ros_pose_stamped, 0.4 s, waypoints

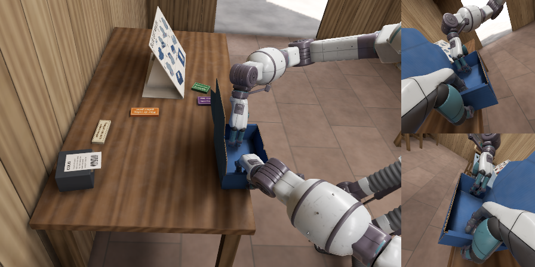R 678 -121 804, -3 -10 -99, 25 96 -10, 36, tips 20 27 153, 30 84 153, 6 85 154. L 668 110 814, 2 -15 -99, -28 95 -15, 17, tips 22 -43 151, 30 -78 154, 5 -84 155. Base. Camera 900 818 1673, -6 -74 -67, -100 2 7
right_pose: {position: {x: 0.6781, y: -0.1211, z: 0.8043}, orientation: {x: -0.124, y: -0.991, z: 0.052, w: 0.008}}
right_gripper: {position: 0.0363}
right_thumb: {thumb_x: 0.0203, thumb_y: 0.0274, thumb_z: 0.1532}
right_index: {index_x: 0.0298, index_y: 0.0838, index_z: 0.1532}
right_middle: {middle_x: 0.0061, middle_y: 0.0845, middle_z: 0.1537}
left_pose: {position: {x: 0.6675, y: 0.1105, z: 0.8136}, orientation: {x: -0.143, y: 0.987, z: -0.075, w: 0.000}}
left_gripper: {position: 0.0173}
left_thumb: {thumb_x: 0.0221, thumb_y: -0.0429, thumb_z: 0.1514}
left_index: {index_x: 0.0300, index_y: -0.0776, index_z: 0.1536}
left_middle: {middle_x: 0.0055, middle_y: -0.0837, middle_z: 0.1547}
base: {forward: 0.0000, left: 0.0000, turn_left: 0.000}

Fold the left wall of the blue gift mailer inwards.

right_pose: {position: {x: 0.6781, y: -0.1232, z: 0.7944}, orientation: {x: -0.123, y: -0.990, z: 0.062, w: 0.008}}
right_gripper: {position: 0.0218}
right_thumb: {thumb_x: 0.0213, thumb_y: 0.0345, thumb_z: 0.1521}
right_index: {index_x: 0.0297, index_y: 0.0852, index_z: 0.1542}
right_middle: {middle_x: 0.0061, middle_y: 0.0862, middle_z: 0.1538}
left_pose: {position: {x: 0.6689, y: 0.1100, z: 0.8090}, orientation: {x: -0.145, y: 0.989, z: 0.041, w: 0.009}}
left_gripper: {position: 0.0023}
left_thumb: {thumb_x: 0.0249, thumb_y: -0.0672, thumb_z: 0.1418}
left_index: {index_x: 0.0290, index_y: -0.0632, index_z: 0.1487}
left_middle: {middle_x: 0.0065, middle_y: -0.0733, middle_z: 0.1508}
base: {forward: 0.0000, left: -0.0001, turn_left: 0.000}
